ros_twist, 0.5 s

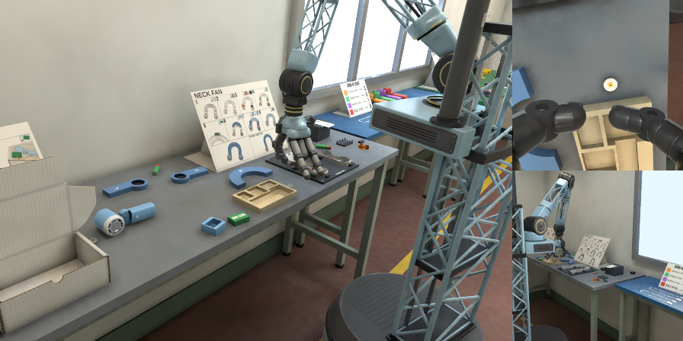R 344 397 81, -2 0 -100, -100 -1 2, 20, tips 0 -23 158, 30 122 159, 0 20 160, -30 122 159. Base. Camera -644 1282 626, 73 -55 -40, -58 -81 7

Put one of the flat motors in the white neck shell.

twist: {linear: {x: -0.031, y: 0.001, z: -0.045}, angular: {x: 0.01, y: -0.01, z: 0.38}}
gripper: {position: 0.019}
thumb: {thumb_x: 0.000, thumb_y: 0.000, thumb_z: 0.000}
index: {index_x: 0.000, index_y: 0.000, index_z: 0.000}
middle: {middle_x: 0.000, middle_y: 0.000, middle_z: 0.000}
ring: {ring_x: 0.000, ring_y: 0.000, ring_z: 0.000}
cmd_vel: {linear: {x: 0.000, y: 0.000}, angular: {z: 0.000}}
